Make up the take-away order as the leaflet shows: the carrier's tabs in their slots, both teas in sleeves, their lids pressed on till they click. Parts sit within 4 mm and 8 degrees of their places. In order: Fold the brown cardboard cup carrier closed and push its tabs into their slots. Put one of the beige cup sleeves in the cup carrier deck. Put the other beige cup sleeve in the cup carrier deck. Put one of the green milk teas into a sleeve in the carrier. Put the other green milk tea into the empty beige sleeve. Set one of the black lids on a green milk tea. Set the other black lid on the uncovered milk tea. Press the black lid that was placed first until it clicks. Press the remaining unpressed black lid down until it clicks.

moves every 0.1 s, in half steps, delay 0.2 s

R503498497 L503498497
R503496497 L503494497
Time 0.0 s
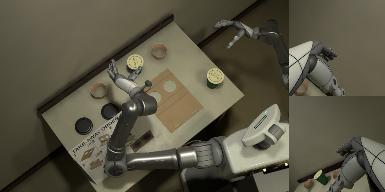C570 R592880469412528461456489589103t509490633i525612635m507613635r489613631e694934433 L476847415509540591599509486104t509510633i525388635m506387635r489387631e464891315

R501488499e497490500 L503488497e500490500
R503478500e497480500 L504478499e500480500
R504468499e499472499 L504468499e500470500
R503462497e499464499 L503460497e500462500
R503454497e499456501 L503452497e499456501
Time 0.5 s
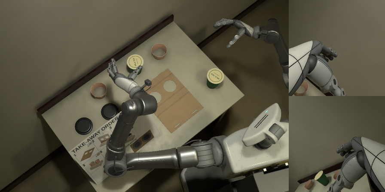C570 R592876469412528460456489589103t509490633i525612635m507613635r489613631e694930433 L477843415509540591599509486104t509510633i525388635m506387635r489387631e464887315

R503446497e499452504 L503446497e500448503
R504446499e497450506 L503446500e499446501
R503452500e497456503 L501452499e500454500
R501458499e497460500 L503456497e500460500
R503458497e499460499 L503458497e500460500
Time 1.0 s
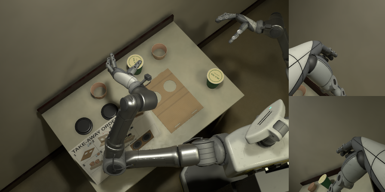C570 R592863469413528460456489589103t509490633i525612635m507613635r489613631e694917434 L476830415509540591599509486104t509510633i525388635m506387635r489387631e464873315

R503456497e500458500 L503456497e500458500
R503458497e499460499 L504458499e500460503
R504458499e499460499 L504456499e500458503
R503456500e497458500 L503456497e500456500
R501456499e497458500 L503454497e500456500
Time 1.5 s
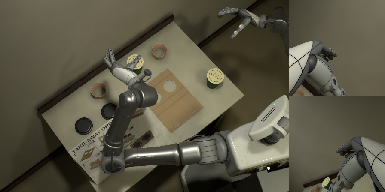C570 R592852469413528460456489589103t509490633i525612635m507613635r489613631e694908434 L476819415509540591599509486104t509510633i525388635m506387635r489387631e464864315

R503456497e497458500 L503454497e499456501
R503456497e499458501 L503454497e499456501
R504458499e499462501 L504458499e500460500
R504460499e497462500 L504460499e500462500
R503460497e499462499 L503460497e500462500
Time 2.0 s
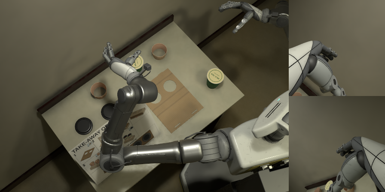C570 R592840469413528460456489589103t509490633i525612635m507613635r489613631e694896434 L476807415509540591599509486104t509510633i525388635m506387635r489387631e464852315

R503458497e499460499 L503458497e500460500
R503456497e497458500 L503454497e500456503
R503456497e497458500 L504454499e500456503
R504456499e499458501 L504456499e500456500
R503458500e499460501 L503458497e500460500
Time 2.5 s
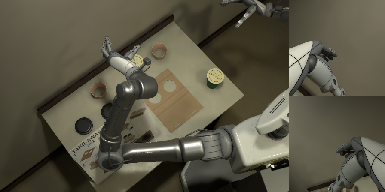C570 R592829469413528460456489589103t509490633i525612635m507613635r489613631e694885434 L476796415509540591599509486104t509510633i525388635m506387635r489387631e464841315

R501464499e497466497 L503464497e500468500
R503476497e497474494 L503474497e501476501
R503486497e499486496 L503486497
L504494499
hold
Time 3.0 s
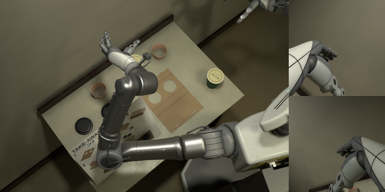C570 R592821469412528461456489589103t509490633i525612635m507613635r489613631e694875433 L476787415509540591599509486104t509510633i525388635m506387635r489387631e464832315

R504496499
hold
hold
B500499502
B499495510
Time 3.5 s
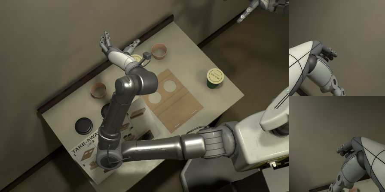C570 R592820469413528460456489589103t509490633i525612635m507613635r489613631e695874433 L476787415509540591599509486104t509510633i525388635m506387635r489387631e464831315

B498488523
B498481537
B497475549
B497471559
B497467566
